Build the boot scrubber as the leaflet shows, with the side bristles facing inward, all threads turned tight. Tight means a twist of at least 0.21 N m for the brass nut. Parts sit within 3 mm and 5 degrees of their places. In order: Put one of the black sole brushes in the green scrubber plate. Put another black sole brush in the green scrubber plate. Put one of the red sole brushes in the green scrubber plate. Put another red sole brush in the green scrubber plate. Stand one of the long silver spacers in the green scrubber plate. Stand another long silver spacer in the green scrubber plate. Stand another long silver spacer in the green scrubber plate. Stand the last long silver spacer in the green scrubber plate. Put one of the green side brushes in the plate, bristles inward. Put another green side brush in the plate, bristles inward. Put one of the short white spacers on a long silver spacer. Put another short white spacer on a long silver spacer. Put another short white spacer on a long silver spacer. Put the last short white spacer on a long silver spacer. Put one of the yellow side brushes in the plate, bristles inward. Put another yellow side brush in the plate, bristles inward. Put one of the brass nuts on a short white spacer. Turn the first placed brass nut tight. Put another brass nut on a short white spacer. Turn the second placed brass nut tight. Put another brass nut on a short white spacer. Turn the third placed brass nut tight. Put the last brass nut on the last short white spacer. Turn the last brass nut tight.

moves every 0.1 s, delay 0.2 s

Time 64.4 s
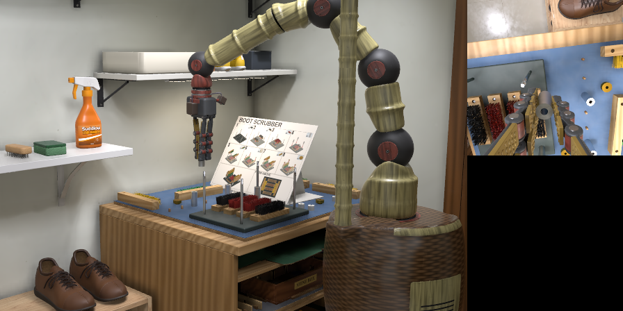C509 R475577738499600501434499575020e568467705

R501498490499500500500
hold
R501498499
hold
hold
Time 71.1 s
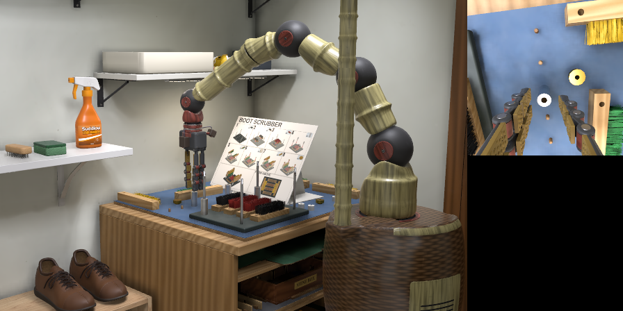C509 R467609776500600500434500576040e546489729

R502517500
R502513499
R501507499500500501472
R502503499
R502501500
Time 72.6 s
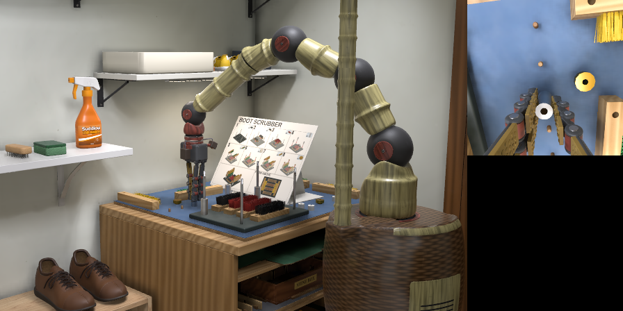C509 R467619776500600500434500576020e545492730

R522465462
R529467450
R530468448500499499500
R530470448499499499500
R529472448
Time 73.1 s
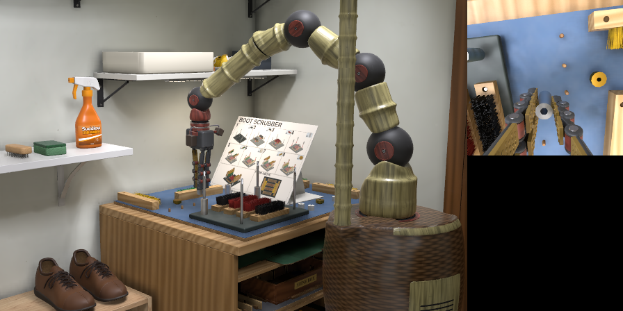C509 R476603760499600502435498576020e558476717

R527471446
R527471445499500500500
R526471444
R526472444
R525474446
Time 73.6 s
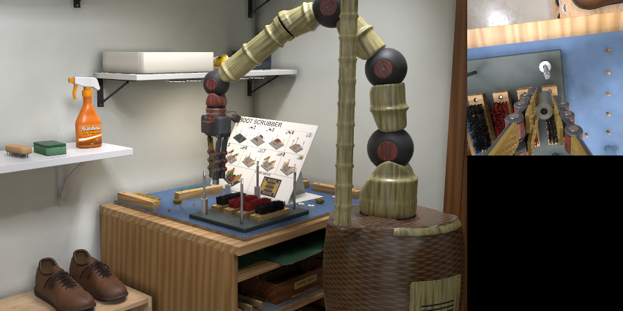C509 R489589734499600501434498575020e578465701

R524478449
R522482456
R519485464
R514489475
R509492483
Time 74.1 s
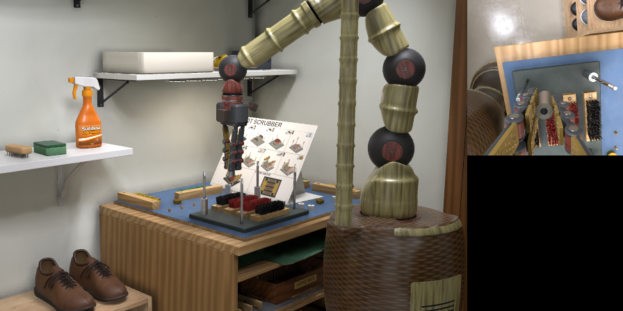C509 R501578709499600501434498575020e594460693

R505495491
hold
hold
hold
R506501503499501499500
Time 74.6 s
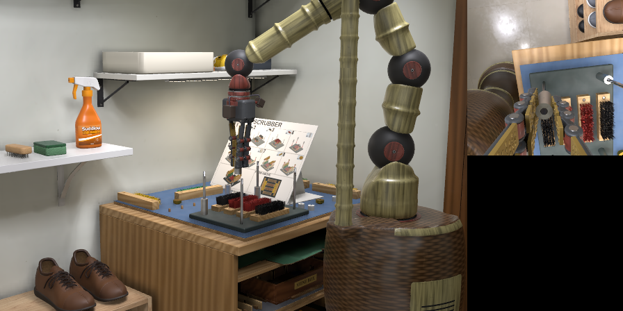C509 R504576703499600500434499575020e597459692

R511504506498501499500
R510507506
R506508503
R503508501
R501507499
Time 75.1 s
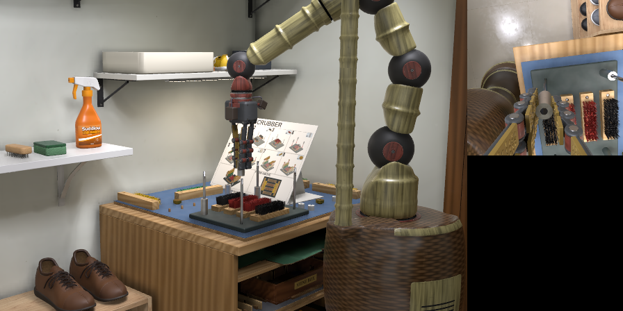C509 R506579705500600498435502576020e597459692

R501507499
R502507499
R502508500
R501507500
hold
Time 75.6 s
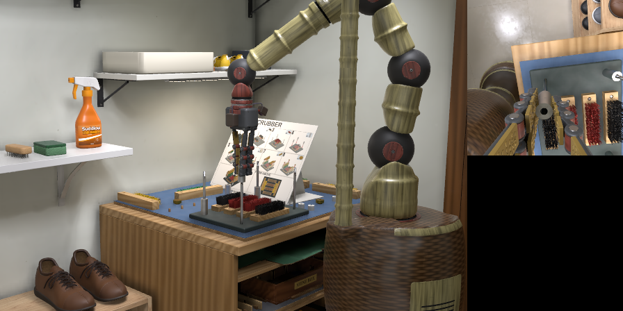C509 R506583705501600498435501576020e595460693

hold
R502498499500500500500
hold
hold
R501505500
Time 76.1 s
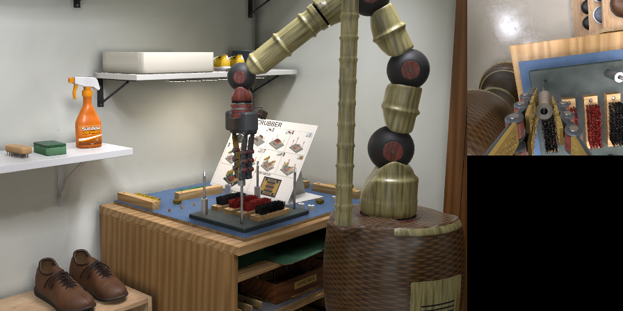C509 R506585705501600498435502576020e594460693

R501513500
R502522499
R502527499
R502531499
R502532500
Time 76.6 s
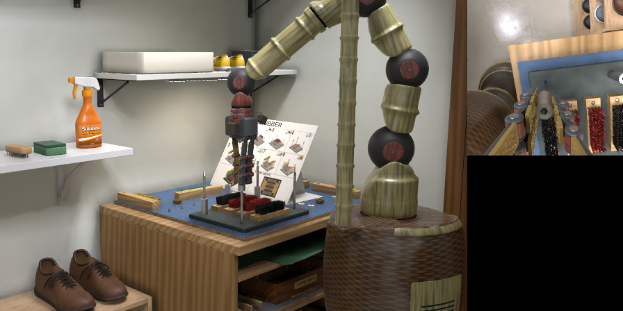C509 R506592705501600498435502576020e589462693

R502531499
R502529499
R502525499
R502521499
R502515499
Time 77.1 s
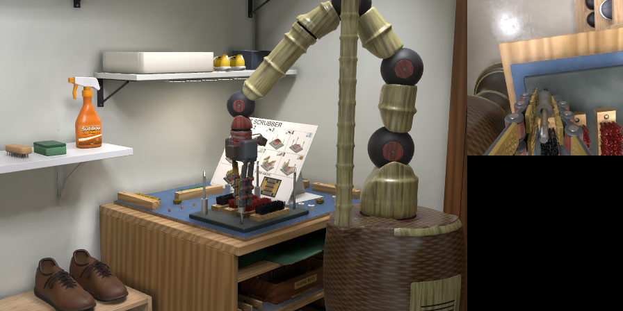C509 R506608705501600499435502576020e579466695

R502510499
hold
R502500499
hold
hold
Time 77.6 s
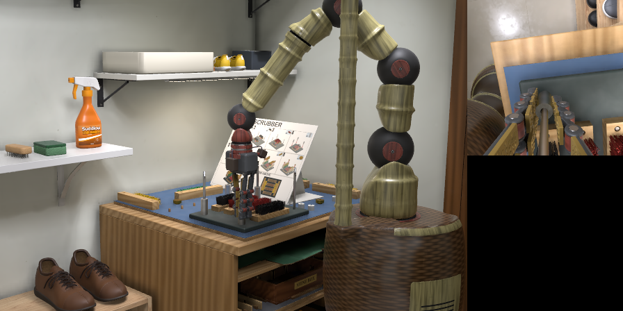C509 R506615705501600499435501576020e576468695

R502499499500500500512
hold
hold
hold
hold
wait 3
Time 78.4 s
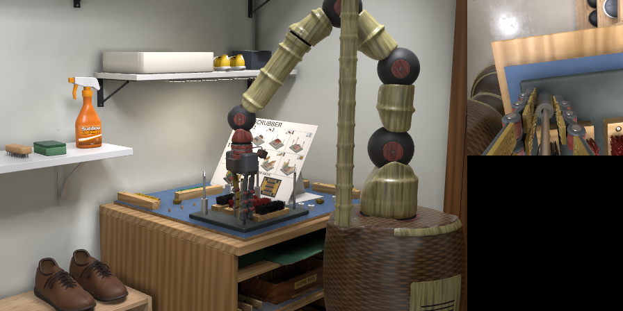C509 R507615705501600499435502576031e576468695

hold
hold
R501484500
R501469500
R500451500
R501441500
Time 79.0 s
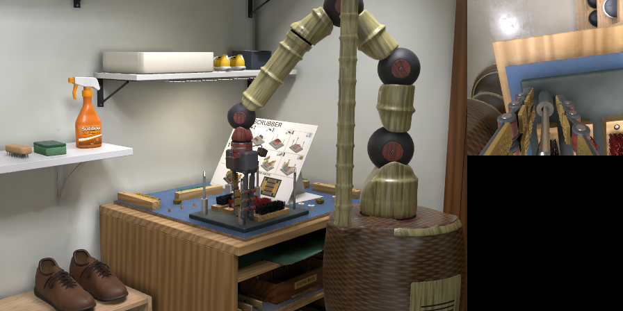C509 R506609705501600499435502576032e580466695

R500435503
R500438510499500499500
R498458531
R496480552498500499508
R495502564
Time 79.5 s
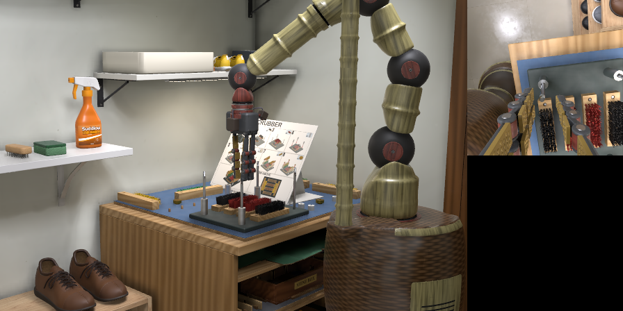C509 R506582710500600498434502575032e595460694

R494511566
R495516564
R495517563502500500500
R494517564
R494518564
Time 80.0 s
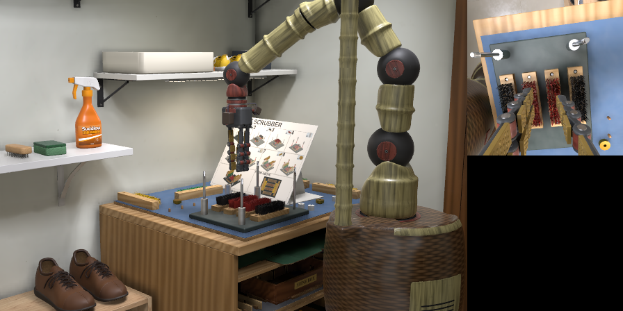C509 R503587742501600495434504575039e583464705

R494519565502500500500
R494519564503500500500
R493519564503500501500
R494518564
R495518562502500501500
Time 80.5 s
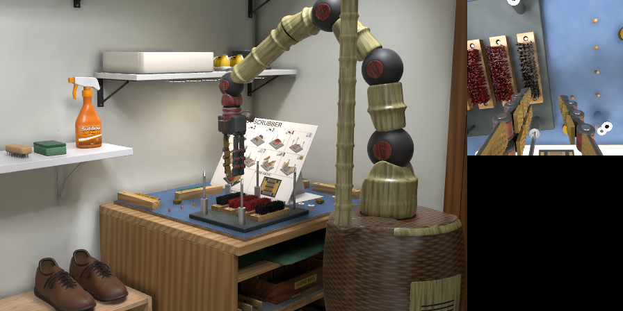C509 R499596774501600497434503575040e570472722

R495518558
R495517549503500501500
R497515539
R498512526
R500510515
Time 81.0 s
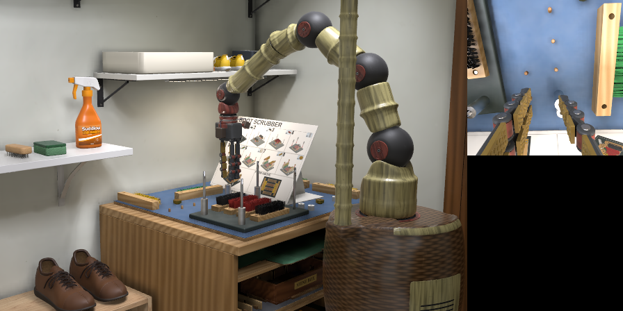C509 R496605801501600499434501575040e562483738

R500506506
hold
hold
hold
hold
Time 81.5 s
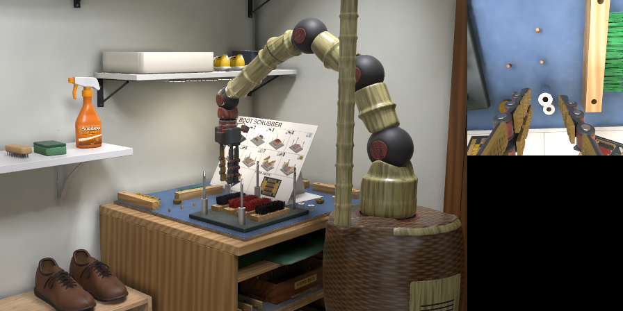C509 R496608805500600500434500575040e561486741

R501506500
R501514500
R502520500
R501518500
R502513499
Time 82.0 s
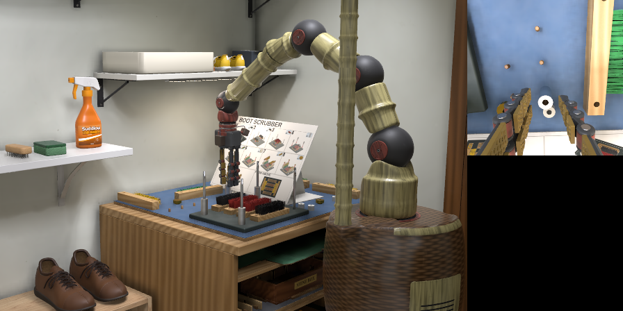C509 R496614806500600500434500575040e559488743

R502507499500500501472
R502502499
R502501499500500500500
hold
hold
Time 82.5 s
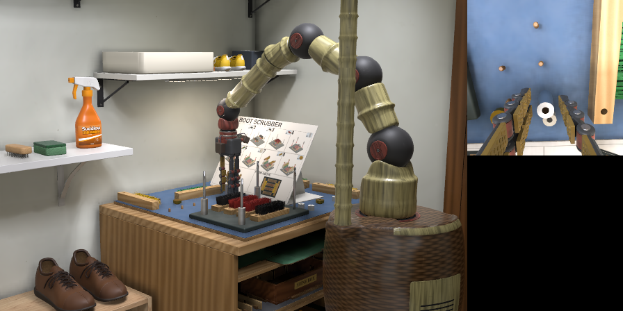C509 R496618806500600500434500575040e558490744

hold
R501498500
hold
hold
hold
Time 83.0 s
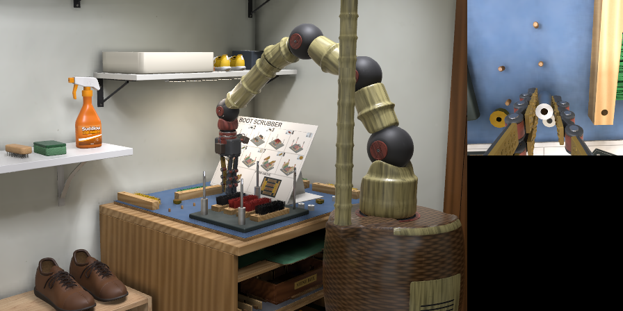C509 R496619806500600500434500575020e558490744

R502485498
R503472494
R509464477500501501500
R517467458500502500500
R521469446500502500500
R522469444500502499500
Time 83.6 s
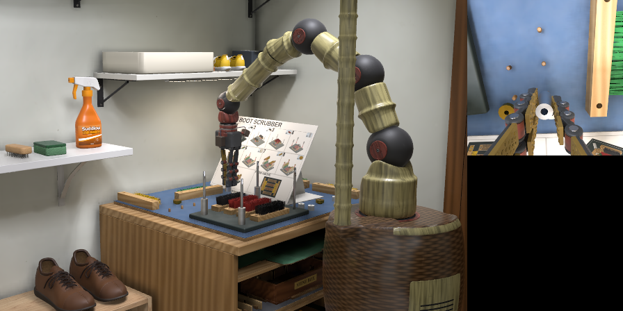C509 R498609800499600500435500576020e564481736

R527471446499502499500
R531472449
R538472454
R545471459
R550471464499499500500
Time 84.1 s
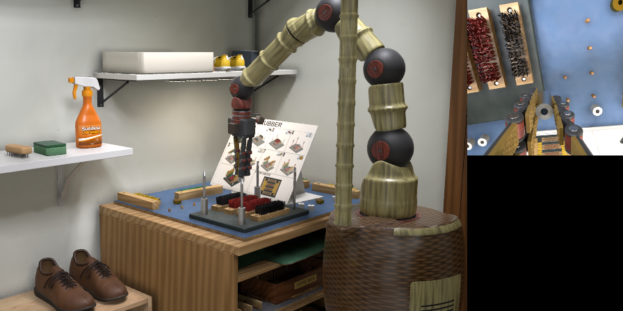C509 R512593771499600501437499578020e581467715

R552471467499498500500
R552474470499498499500
R549476472499498498500
R542481475
R534485479
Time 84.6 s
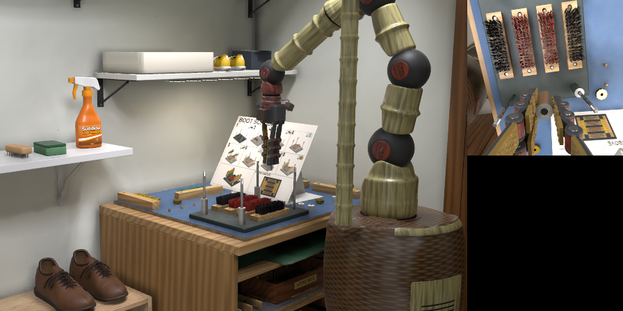C509 R535582756498600501436498576020e606459695

R525490484499499499500
R516492489499499499500
R508495494
hold
R501498499
